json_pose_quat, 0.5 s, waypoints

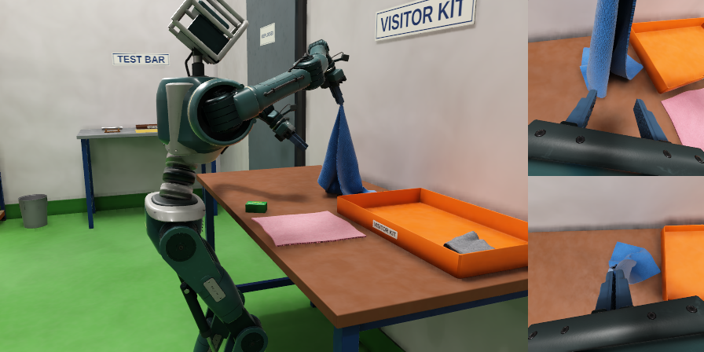R 584 119 379, 49 12 -86, 23 -97 0, 3. L 460 168 203, 64 -37 -67, -50 -87 0, 59. Base. Camera -229 -1385 434, 31 93 -20, 95 -32 -1
{"right": {"position": [0.584, 0.119, 0.379], "rotation": [0.032, -0.959, -0.110, -0.260], "gripper": 0.003}, "left": {"position": [0.460, 0.168, 0.203], "rotation": [0.104, 0.884, -0.235, 0.391], "gripper": 0.059}, "base": [0.000, 0.000, 0.000]}

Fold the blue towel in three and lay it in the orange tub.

{"right": {"position": [0.584, 0.119, 0.383], "rotation": [-0.014, -0.917, -0.304, -0.259], "gripper": 0.000}, "left": {"position": [0.460, 0.168, 0.202], "rotation": [0.102, 0.884, -0.237, 0.389]}}
